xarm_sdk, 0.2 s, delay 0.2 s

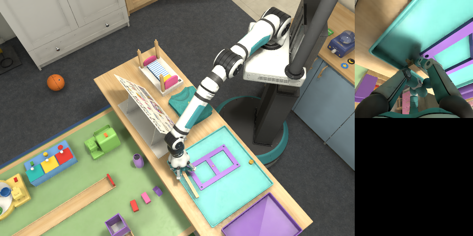R 397 635 33, -15 18 -97, -63 74 24, 39, tips 0 28 100, 14 -3 148, 16 22 108, -16 22 108, -14 -4 148. Base. Camera 279 1146 1518, 11 -47 -87, -98 -18 -3
arm.set_servo_cartesian([397.2, 635.3, 32.9, 166.3, 0.1, -139.6])
arm.set_gripper_position(209)
arm.move_thumb(0.0, 27.9, 99.8)
arm.move_index(14.0, -2.6, 148.2)
arm.move_middle(15.6, 22.3, 107.8)
arm.move_ring(-15.8, 22.1, 108.1)
arm.move_little(-14.3, -3.7, 147.8)
base.move(0.0, 0.0, 0.0)

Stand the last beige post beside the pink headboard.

arm.set_servo_cartesian([385.2, 649.3, 88.5, 160.9, -0.2, -139.1])
arm.set_gripper_position(208)
arm.move_thumb(0.0, 27.9, 99.9)
arm.move_index(9.0, -1.9, 145.8)
arm.move_middle(15.5, 22.3, 107.9)
arm.move_ring(-15.6, 21.4, 109.1)
arm.move_little(-9.1, -3.4, 145.3)
